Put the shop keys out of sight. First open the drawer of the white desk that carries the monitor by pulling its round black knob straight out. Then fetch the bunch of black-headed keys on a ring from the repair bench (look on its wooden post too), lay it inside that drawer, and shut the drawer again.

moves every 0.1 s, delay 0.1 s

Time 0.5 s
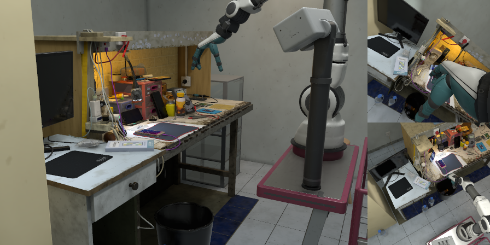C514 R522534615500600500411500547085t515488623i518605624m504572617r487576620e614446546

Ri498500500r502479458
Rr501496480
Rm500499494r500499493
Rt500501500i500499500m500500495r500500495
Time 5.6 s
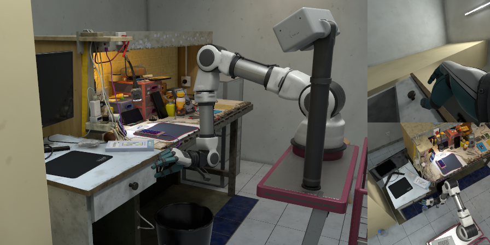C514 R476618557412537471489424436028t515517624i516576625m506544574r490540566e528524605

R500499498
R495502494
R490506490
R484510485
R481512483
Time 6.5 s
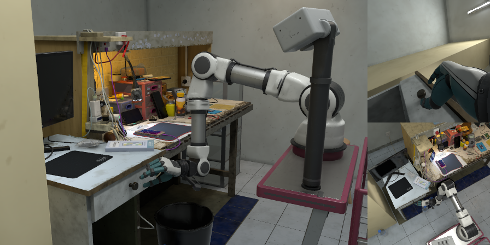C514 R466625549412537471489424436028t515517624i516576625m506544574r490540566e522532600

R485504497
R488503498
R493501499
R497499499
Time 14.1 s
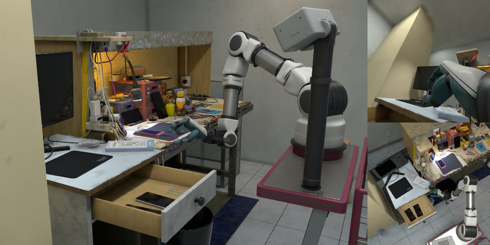C514 R489595587420532449456412515018t515525624i516572625m506544574r490540566e561513631

R472493548484510493500t500499500i500501500m500500501
R473493548484510494500t500499500i499499500
R473492548484510495500t500499500
R472492549483509495500t500505499i500495499m500500499
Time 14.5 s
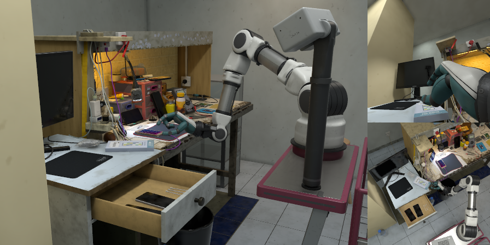C514 R479592605417529452451421536016t515526624i516570625m506543574r490540566e565512632

R472492547483509495500t500500501i500499500m500501500
R472491547483509495500t500499500m500501500
R470490546483509495500t500499500m500500501
R469490545483508495500t500499500i500499500
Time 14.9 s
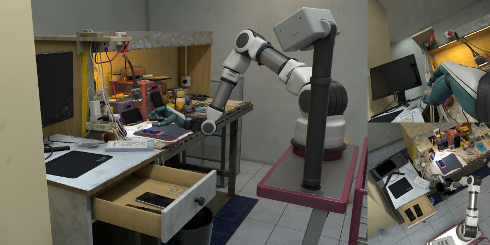C514 R466589628413523456452438562016t515526625i515569625m506544574r490540566e567512634

R468489545482507494500i500499500
R468487545482507494500
R466486544482506494500
R465487542482506494500
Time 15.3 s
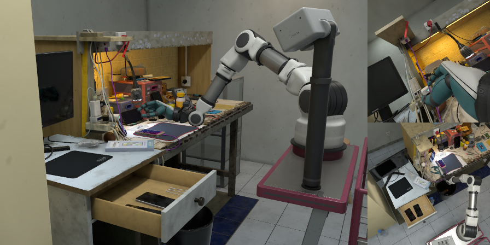C514 R455585645411519458454457578016t515525624i515569625m506543575r490540566e567513634

R466487541483506494500
R466486540483506494500
R469488538484505494500e486511497
R475490530488504495500
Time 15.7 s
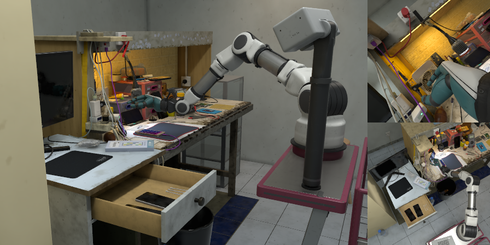C514 R439579665409515461459485590016t515525625i515569625m506543575r490540566e564516633

R482493520492503497500
R491496509496502498500
hold
R499498498500501500500
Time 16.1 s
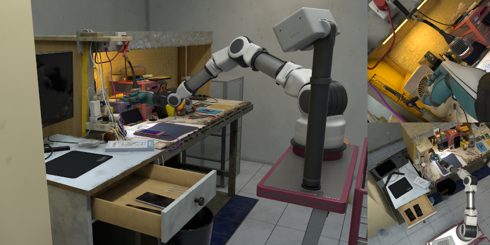C514 R432576676409514462462500592016t515525625i515569625m506543575r490540566e560519633

hold
hold
hold
hold
hold
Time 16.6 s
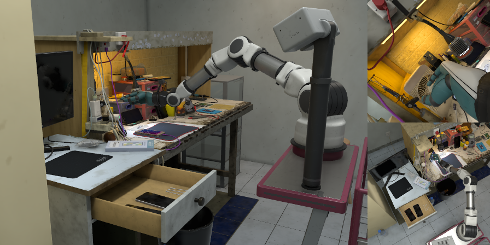C514 R431576675408514463462500593016t515525625i515569625m506543575r490540566e560519633

R500498498
hold
R501498498
R501498498
hold
R496498497500498500500t500504499i500497499m500500499
R488499494500495500500t501508498i501492498m500500497r500500498
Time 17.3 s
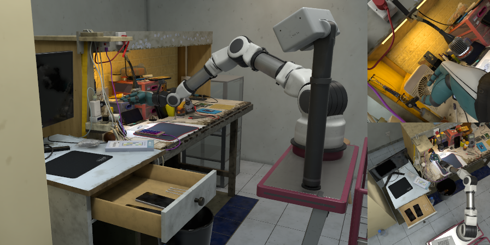C514 R431577675408514463462500593016t515525625i515569625m506543575r490540566e560519633

R480501492500492500500t500503500i500498500m500500499r500500501
R475502490500491500500t500504499i500496499m500500499r500500499
R474502489500491500500t500505499i500495499m500500497r500500497
R477501488500493500500t500497501i500502501m500500502r500500501
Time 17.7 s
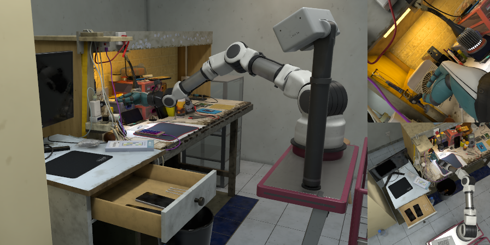C514 R424577672412514454453500588009t515530624i516564625m506543573r490540565e556526633

R480501488500495500500m500500502
R483500489
R486500490t500498500m500500501
R488500490
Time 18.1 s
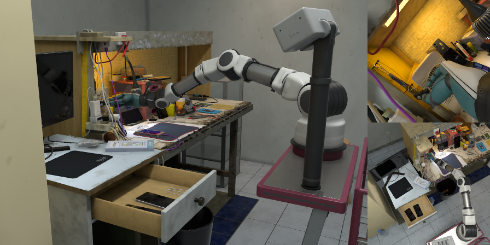C514 R416579668416514447447500585012t515528625i516566626m507543574r490540566e549533629

R492500492
hold
Ri499500500
hold
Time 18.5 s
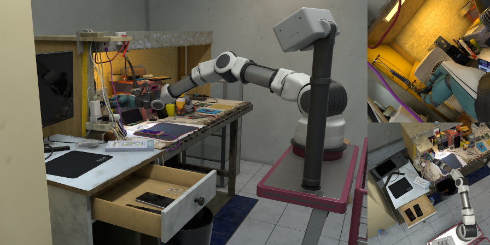C514 R412579665416514447447500585012t515527624i516566626m507543574r490540566e546534628

Rt500505500i500495500
hold
Ri501494500
Rt500504500i501495500
Rt500504500i501494500
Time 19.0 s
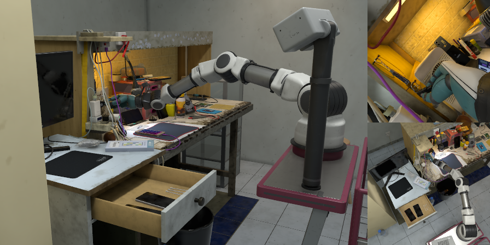C514 R412579665416514447447500585005t515532624i516561626m507543574r490540566e546534628

Rt500504500i501494500
Rt499504500i500494500
Rt500502500i500497499
Rt501506498i501493497m500500498r500500498
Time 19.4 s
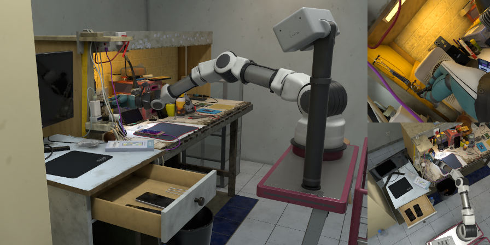C514 R412579665416514447447500585000t515534625i516556626m507543574r490540566e546534628

Rt501509497i501491496m500500497r500500497
Rt501511496i501495497m500500497r500500497
R501498498t501510497m500500497r500500497
R502498498t501511497m500500497r500500497
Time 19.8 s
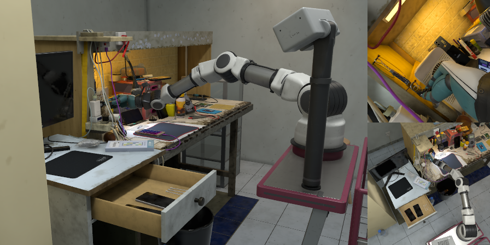C514 R412579665416514447447500585000t515533625i517552626m507543572r490540564e546534628

Rt500508498i501493497m500500497r500500497
R502498498
Rt501507498m500500497r500501497
hold
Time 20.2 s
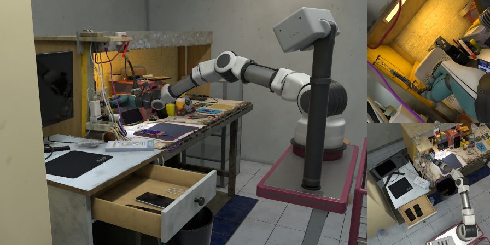C514 R412579665416514447447500585000t515536624i516555626m507543568r490540560e547534628

R501498498
Rm500500497r500501498
R501498498
hold
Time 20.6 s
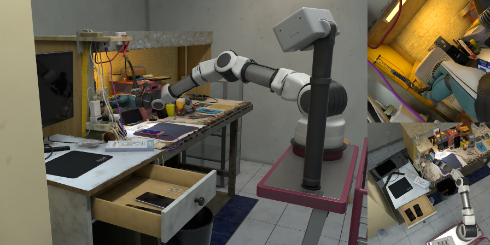C514 R413579665416514447447500585000t515536624i516555626m507543565r490541557e547533628

Rm500501499r500501499
hold
R501497499
R501494499
R502493500
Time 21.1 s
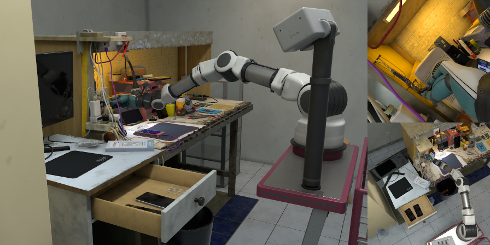C514 R413579665416514447447500585000t515536624i516555626m507544563r490543556e547533628

R505494503
R509496507
R512496510
R514497509
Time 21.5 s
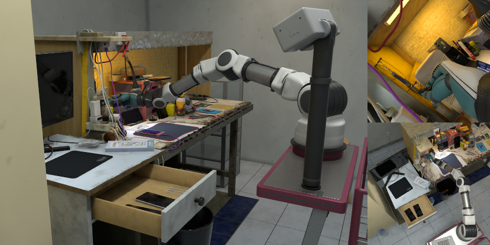C514 R414578667416514447447500585000t515536624i516555626m507544563r490543556e548532629

R518497507
R521497503
R525496501
R528496497
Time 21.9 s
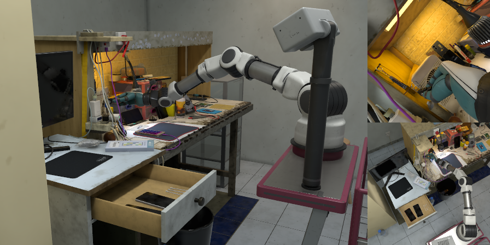C514 R421577670416514448447500585000t515536624i516555626m507544563r490543556e553529631

R532494496501502500500
R533494494500503500500
R533494494500503500500
R528495494500503500500
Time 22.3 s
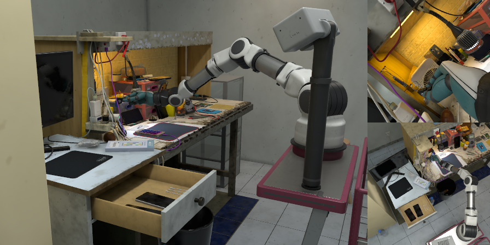C514 R434576669414514450450500586000t515536624i516555626m507544563r490543556e563519635

R522495495
R514497497500501500500
hold
R502498498
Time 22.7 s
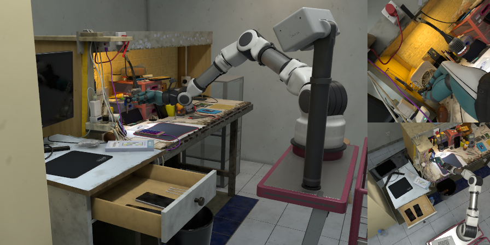C514 R443575668413514453452500588000t515536624i516555626m507544563r490543556e570513635

hold
hold
R500498499
R501498498501500500500
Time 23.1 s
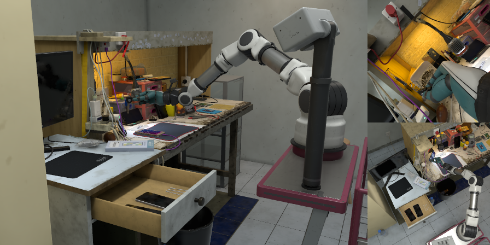C514 R444575668413514453452500588000t515536624i516555626m507544563r490543556e570512635

R505497492502500498500
R511495484504501496500
R518492473507501493500
R524491464509500490500
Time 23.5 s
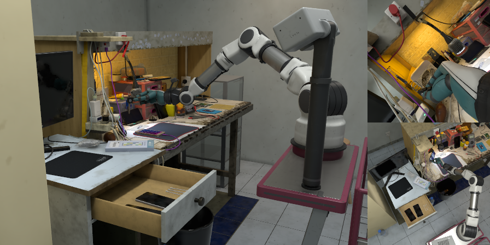C514 R446575665413517454453499588000t515536624i516555626m507544563r490543556e571509634

R529489456511500488500
R531490454512500487500
R531490451512500487500
R531491450512500487500
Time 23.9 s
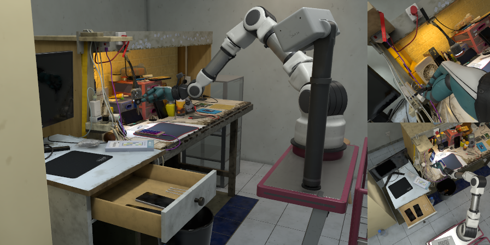C514 R455572652416534458453494588000t515536624i516555626m507544563r490543556e574488622

R529493449513500487500
R527496448514500487500
R524499447515499487500
R521503447515499487500
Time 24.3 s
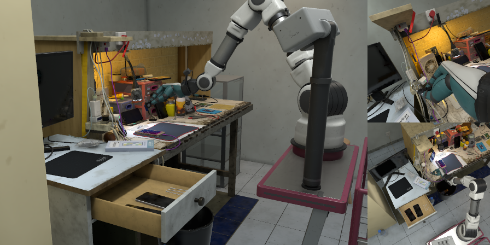C514 R469571630425558468452486587000t515536624i516555626m507544563r490543556e573470601

R518506446516498488500
R514510446517498489500
R511513447517498489500
R508516447517497489500
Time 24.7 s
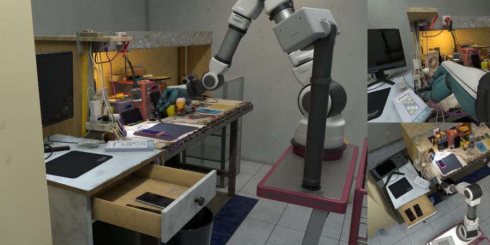C514 R477573612435573480448477582000t515536624i516555626m507544563r490543556e570461581

R505519448517497490500
R502522450517497491500
R500524450517496491500
R499525450517496491500
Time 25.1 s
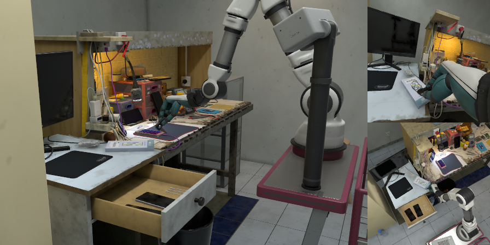C514 R480583589448585499441464572000t515536624i516555626m507544563r490543556e560462567

R499525451517496492500
R499526451518496492500
R498529454517496492500
R496533460514497493500
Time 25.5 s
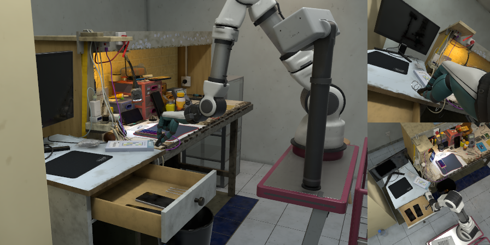C514 R480594570458589518432456558000t515536624i516555625m507544563r490543556e546469552

R493538473510497495500
R490542486507498497500
R489542499
R489540503
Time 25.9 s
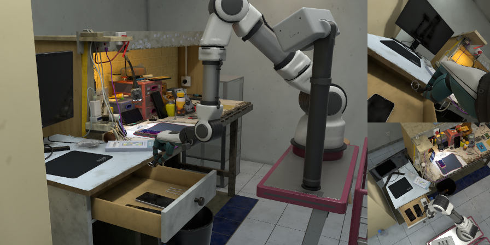C514 R477609559464588531426453548000t515536624i516555625m507544563r490543556e531483541

R491533505
R494526504
R496520503
R497514502500500500500
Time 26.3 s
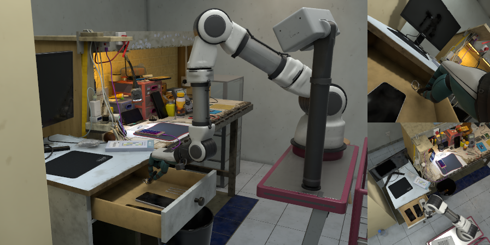C514 R473624560464588531426453548000t515536624i516555625m507544563r490543556e520498540

R498507500
hold
hold
R501499500
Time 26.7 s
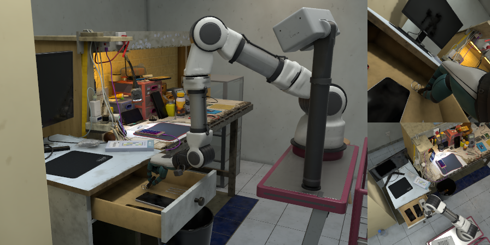C514 R472629561464588532426453548000t515536624i516555625m507544563r490543556e518502540

hold
hold
Rt500504499i501496499
Rt499500500i500500501
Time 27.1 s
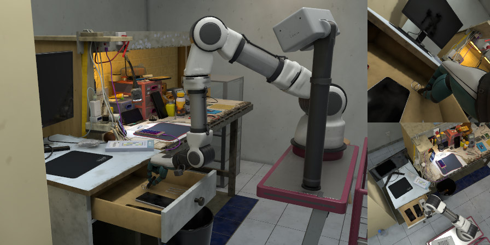C514 R472629561464588531426453548000t515536624i516555625m507544563r490543556e518502541

Rt500498500i500502500
Rt500496500i499504499
Rt501489500i499513499m500500502r500499502
Ri499512499m500497504r500499505
